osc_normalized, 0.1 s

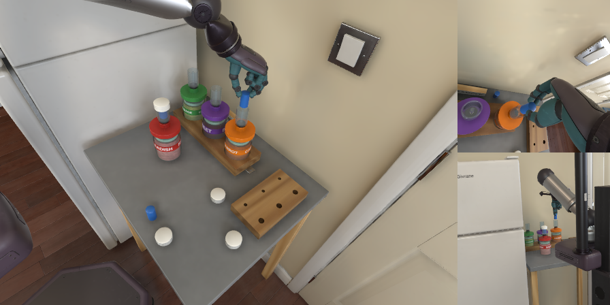R 659 -214 257, -1 -2 -100, 77 -64 1, 15, tips 15 32 125, 24 61 125, 6 63 125, -10 43 56, -22 42 51. Camera 171 -468 630, 58 34 -74, 57 -82 7

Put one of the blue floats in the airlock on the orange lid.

[0.001, 0.000, -0.036, 0.000, 0.000, 0.000, 1.00, 0.000, 0.000, 0.000, 0.000, 0.000, 0.000, 0.000, 0.000, 0.000, 0.000, 0.000, 0.000, 0.000, 0.000, 0.000]
